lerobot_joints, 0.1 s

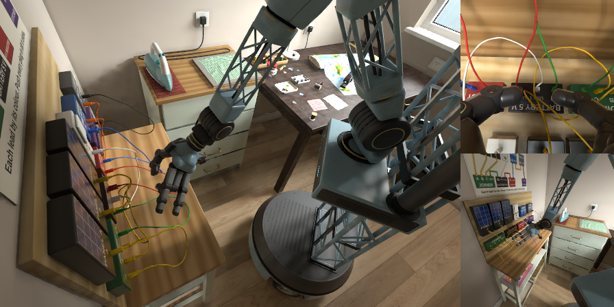R joints -25 32 2 126 -35 -27 -73, 658 386 893, 49 55 -67, -74 67 1, 38, tips 0 -31 158, 30 125 157, 0 30 160, -30 123 159. Torso joints 447. Base. Camera 335 702 1519, 18 -64 -75, -92 -37 10
{"j1.pos": -25.1, "j2.pos": 31.9, "j3.pos": 1.9, "j4.pos": 125.6, "j5.pos": -34.9, "j6.pos": -27.2, "j7.pos": -73.0, "grip.pos": 25, "thumb_x.pos": 0.0, "thumb_y.pos": -31.4, "thumb_z.pos": 158.4, "index_x.pos": 30.3, "index_y.pos": 124.5, "index_z.pos": 157.0, "middle_x.pos": 0.0, "middle_y.pos": 29.6, "middle_z.pos": 160.3, "ring_x.pos": -30.3, "ring_y.pos": 122.6, "ring_z.pos": 158.9, "t1.pos": 447.0, "forward.pos": 0.0, "left.pos": 0.0, "turn_left.pos": 0.0}

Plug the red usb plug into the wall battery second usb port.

{"j1.pos": -25.1, "j2.pos": 27.6, "j3.pos": 1.9, "j4.pos": 130.0, "j5.pos": -34.9, "j6.pos": -27.4, "j7.pos": -72.9, "grip.pos": 38, "thumb_x.pos": 0.0, "thumb_y.pos": -43.4, "thumb_z.pos": 168.4, "index_x.pos": 30.3, "index_y.pos": 124.5, "index_z.pos": 157.1, "middle_x.pos": 0.0, "middle_y.pos": 40.6, "middle_z.pos": 170.3, "ring_x.pos": -30.3, "ring_y.pos": 126.5, "ring_z.pos": 155.0, "t1.pos": 447.0, "forward.pos": 0.0, "left.pos": 0.0, "turn_left.pos": 0.0}
